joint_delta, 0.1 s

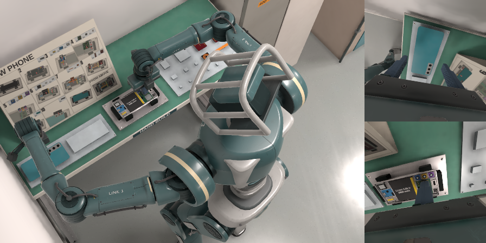R joints 82 14 -93 86 -97 85 -98, 460 -6 41, 0 -1 -100, -16 -99 1, 0. L joints 86 61 -91 76 -91 85 -84, 509 432 76, 0 0 -100, 99 -16 0, 88. Torso joints 416. Base. Camera -268 618 1725, 29 -34 -90, -71 -70 4

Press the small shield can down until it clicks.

R497499498499498497500501
